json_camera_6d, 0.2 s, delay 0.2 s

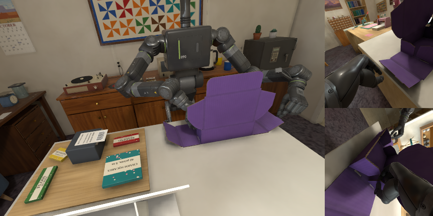R 159 95 657, 15 99 8, 99 -15 5, 0, tips 18 38 106, 19 51 108, 7 45 62, -10 43 56, -22 42 51. L 550 30 696, -37 84 38, 19 -34 92, 0, tips 15 -38 124, 16 -56 126, 6 -44 74, -10 -40 66, -21 -39 60. Base. Camera 458, -10 -87 -49
{"right": {"position": [0.159, 0.095, 0.657], "rotation": [-0.061, -0.069, 0.996, 0.987, -0.150, 0.050], "gripper": 0.000, "thumb": [0.018, 0.038, 0.106], "index": [0.019, 0.051, 0.108], "middle": [0.007, 0.045, 0.062], "ring": [-0.010, 0.043, 0.056], "little": [-0.022, 0.042, 0.051]}, "left": {"position": [0.550, 0.030, 0.696], "rotation": [-0.909, -0.417, 0.030, 0.185, -0.339, 0.922], "gripper": 0.000, "thumb": [0.015, -0.038, 0.124], "index": [0.016, -0.056, 0.126], "middle": [0.006, -0.044, 0.074], "ring": [-0.010, -0.040, 0.066], "little": [-0.021, -0.039, 0.060]}, "base": [0.000, 0.000, 0.000]}

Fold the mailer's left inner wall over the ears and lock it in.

{"right": {"position": [0.160, 0.097, 0.658], "rotation": [-0.064, -0.072, 0.995, 0.987, -0.150, 0.052], "gripper": 0.000, "thumb": [0.019, 0.054, 0.098], "index": [0.023, 0.034, 0.092], "middle": [0.007, 0.045, 0.062], "ring": [-0.010, 0.043, 0.056], "little": [-0.022, 0.042, 0.051]}, "left": {"position": [0.525, 0.043, 0.705], "rotation": [-0.871, -0.492, -0.016, 0.156, -0.307, 0.939], "gripper": 0.000, "thumb": [0.015, -0.038, 0.124], "index": [0.016, -0.056, 0.126], "middle": [0.006, -0.044, 0.074], "ring": [-0.010, -0.040, 0.066], "little": [-0.021, -0.039, 0.060]}, "base": [0.000, 0.000, 0.000]}
